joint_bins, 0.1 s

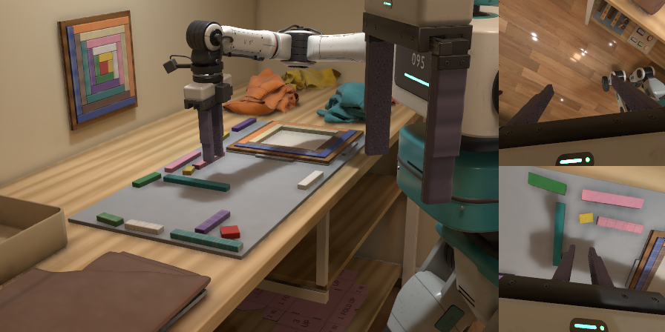R joints 75 59 -66 99 -96 105 75, 457 -343 66, -3 -3 -100, -60 -80 4, 30. L joints -4 125 21 89 126 -103 12, 369 450 301, 0 0 -100, 0 -100 0, 128. Torso joints 273. Base. Camera 620 998 507, -17 -93 -33, -98 19 -2

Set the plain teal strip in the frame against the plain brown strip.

130 118 126 118 125 128 128 59 128 128 128 128 128 128 128 255 128 128 128 128
